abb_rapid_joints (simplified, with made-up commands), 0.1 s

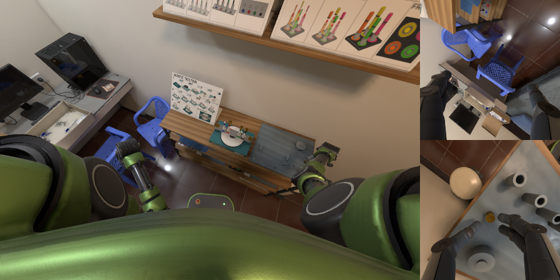R joints 48 27 44 -17 -37 -153, 453 -660 60, -2 5 -100, -42 91 6, 28, tips 0 -23 146, 12 22 147, -12 22 147. L joints 35 -18 124 -26 -106 -32, 327 460 224, 42 39 -82, -90 5 -44, 126, tips 0 75 145, 12 -74 147, -12 -74 147. Torso joints 825. Base. Camera 95 4 989, 44 4 -90, 8 -100 0
T_ROB_R: MoveAbsJ [48.0,27.3,44.4,-16.7,-37.4,-152.5], v10, fine, tool0;
T_ROB_R: g_MoveTo 27.6;
T_ROB_R: Set_thumb [0.0,-22.8,145.8];
T_ROB_R: Set_index [11.5,21.9,146.9];
T_ROB_R: Set_middle [-11.5,21.8,147.1];
T_ROB_L: MoveAbsJ [35.0,-17.6,124.0,-25.6,-106.0,-32.1], v10, fine, tool0;
T_ROB_L: g_MoveTo 126.1;
T_ROB_L: Set_thumb [0.0,75.2,145.4];
T_ROB_L: Set_index [11.5,-74.0,146.6];
T_ROB_L: Set_middle [-11.5,-74.0,146.6];
Set_torso [824.7];
Set_base [0.0,0.0,0.0];

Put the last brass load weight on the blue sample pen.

T_ROB_R: MoveAbsJ [48.1,31.4,32.6,-20.4,-30.0,-148.2], v500, fine, tool0;
T_ROB_R: g_MoveTo 20.2;
T_ROB_R: Set_thumb [0.0,-19.4,145.2];
T_ROB_R: Set_index [11.5,18.9,146.4];
T_ROB_R: Set_middle [-11.5,18.4,146.6];
T_ROB_L: Set_index [11.5,-74.1,146.5];
T_ROB_L: Set_middle [-11.5,-74.1,146.5];
Set_base [0.1,0.1,0.0];
